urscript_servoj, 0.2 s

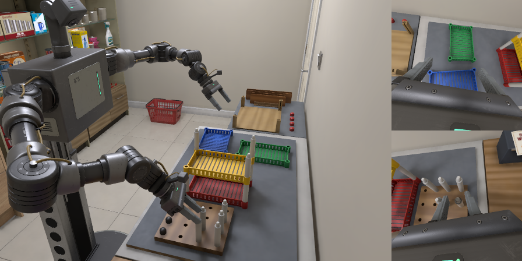R joints 76 53 -91 109 -41 -41 -62, 630 -298 141, 70 10 -70, 14 -99 0, 38. L joints 85 68 -84 110 -49 -19 -72, 613 399 237, 68 -18 -71, -26 -97 0, 110. Torso joints 805. Base. Camera 788 -986 781, -20 87 -45, 98 22 -1
servoj([1.3221, 0.9193, -1.5845, 1.8992, -0.7220, -0.7149, -1.0819]) # right
rq_move(167) # right
servoj([1.4777, 1.1946, -1.4720, 1.9120, -0.8568, -0.3387, -1.2564]) # left
rq_move(0) # left
set_torso([0.805])
set_base([0.000, 0.000, 0.0000])

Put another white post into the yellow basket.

servoj([1.2662, 0.8929, -1.5971, 1.8255, -0.6197, -0.7086, -1.1695]) # right
set_base([0.000, 0.000, -0.0001])
